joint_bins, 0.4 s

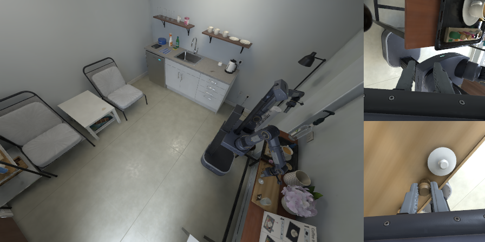R joints -40 6 -72 117 -15 51 26, 314 -391 1041, 0 0 -100, -76 -65 0, 20. L joints 12 7 -34 78 15 106 -44, 321 417 1215, 0 -57 -82, 0 -82 57, 31. Torso joints 584. Base. Camera -259 -1094 2167, -27 55 -79, 83 54 9

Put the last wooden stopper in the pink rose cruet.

113 65 191 132 69 190 218 1 128 128 128 128 128 128 128 71 128 128 128 128
